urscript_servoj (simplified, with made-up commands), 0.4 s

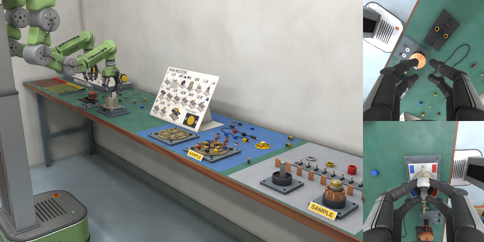R joints -14 -19 71 56 127 138 -37, 470 -99 133, 0 0 -100, -100 2 0, 23, tips 19 -20 147, 18 20 147, -18 11 144, -18 -12 144. L joints -3 -23 80 55 58 -144 -87, 475 178 169, 0 0 -100, 84 54 0, 20, tips 19 18 147, 18 -18 147, -18 -18 147, -18 18 146. Torso joints 753. Base. Camera -586 -2053 641, 60 74 -30, 78 -63 -2
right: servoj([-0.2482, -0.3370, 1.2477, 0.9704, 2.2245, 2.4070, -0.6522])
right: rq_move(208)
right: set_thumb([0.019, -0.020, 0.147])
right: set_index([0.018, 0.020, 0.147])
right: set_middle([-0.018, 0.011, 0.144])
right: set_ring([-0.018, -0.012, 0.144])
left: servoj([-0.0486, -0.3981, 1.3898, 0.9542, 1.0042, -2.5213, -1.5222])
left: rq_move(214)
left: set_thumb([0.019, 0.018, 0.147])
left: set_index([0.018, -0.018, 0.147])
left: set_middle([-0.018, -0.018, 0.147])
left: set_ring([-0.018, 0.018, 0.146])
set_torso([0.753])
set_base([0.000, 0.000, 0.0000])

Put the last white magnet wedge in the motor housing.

right: servoj([-0.2497, -0.3334, 1.2338, 0.9753, 2.2326, 2.3958, -0.6428])
right: rq_move(238)
right: set_thumb([0.019, -0.013, 0.145])
right: set_index([0.018, 0.009, 0.143])
set_base([0.000, 0.000, 0.0001])
